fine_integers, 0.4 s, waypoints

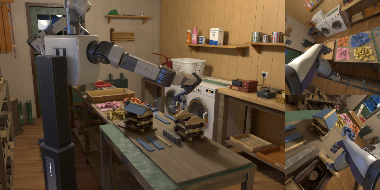R 557 -423 203, -1 -3 -100, 15 99 -4, 45, tips 15 17 125, 24 76 125, 7 77 126, -10 40 66, -21 39 60. L 480 380 611, 0 0 -100, -100 0 0, 96, tips 15 12 123, 21 -106 124, 4 -106 125, -13 -107 122, -28 -104 102. Base. Camera -947 -1183 685, 79 56 -23, 58 -82 0
55650,-42306,20251,-2358,-31229,556,4481,1539,1702,12460,2374,7644,12533,672,7721,12552,-999,4017,6583,-2107,3893,5980,48025,37965,61117,22220,-22198,7,9600,1507,1198,12309,2111,-10565,12424,399,-10618,12530,-1256,-10691,12154,-2815,-10436,10222,0,0,0

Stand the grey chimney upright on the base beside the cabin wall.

51997,-39797,18735,4526,-30608,1578,4487,1546,1712,12462,2372,7652,12531,669,7728,12548,-1006,4031,6557,-2082,3970,5917,48005,37965,61125,22226,-22198,15,9600,1504,1196,12310,2112,-10563,12425,399,-10616,12531,-1257,-10692,12153,-2816,-10435,10223,6,10,1
